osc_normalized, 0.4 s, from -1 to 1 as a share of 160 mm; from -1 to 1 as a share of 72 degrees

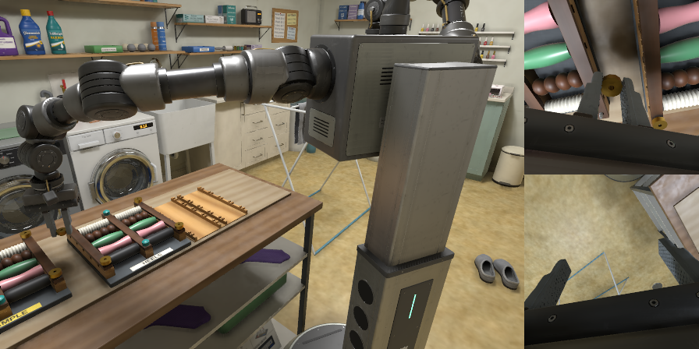R 339 -187 453, 0 0 -100, 0 100 0, 110. L 242 818 108, 0 0 -100, 0 100 0, 23. Base. Camera -610 589 582, 85 -34 -40, -36 -93 1

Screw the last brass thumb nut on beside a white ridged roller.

[0.000, 0.000, 0.000, 0.000, 0.000, 0.000, -1.00, 0.247, 0.005, 0.045, -0.002, 0.000, 0.535, 1.00, 0.000, 0.000, 0.000]
